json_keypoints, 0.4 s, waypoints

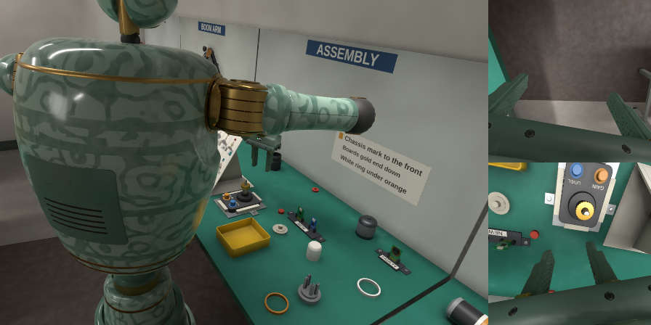R 402 -240 158, 5 -2 -100, 39 92 0, 45. L 401 401 180, 0 1 -100, -42 91 0, 110. Base. Camera -535 -384 623, 88 19 -44, 25 -97 8
{"right": {"points": [396.6, -237.4, 277.8, 389.9, -269.8, 157.9, 415.0, -209.9, 157.9]}, "left": {"points": [401.0, 399.9, 300.2, 373.9, 459.6, 180.5, 427.9, 341.4, 179.8]}, "base": [0.0, 0.0, 0.000]}

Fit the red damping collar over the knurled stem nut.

{"right": {"points": [454.0, -361.2, 251.6, 459.2, -404.1, 135.0, 496.0, -350.7, 135.0]}, "left": {"points": [400.8, 399.6, 300.4, 373.7, 459.4, 180.8, 427.8, 341.2, 180.0]}}
